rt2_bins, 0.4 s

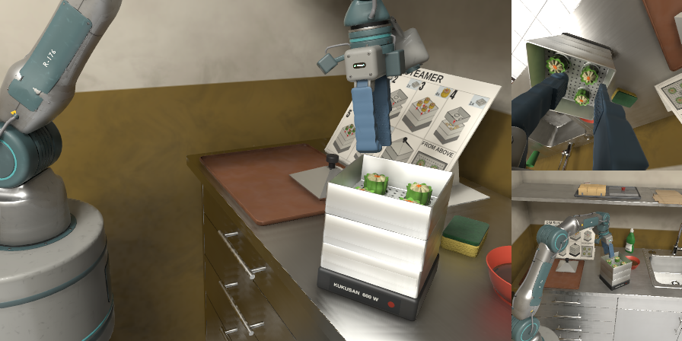R 570 -388 223, 11 -17 -98, 84 55 0, 45. Camera 84 -932 446, 41 83 -37, 90 -43 2

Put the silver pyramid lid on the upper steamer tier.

0 146 170 130 124 126 161 128
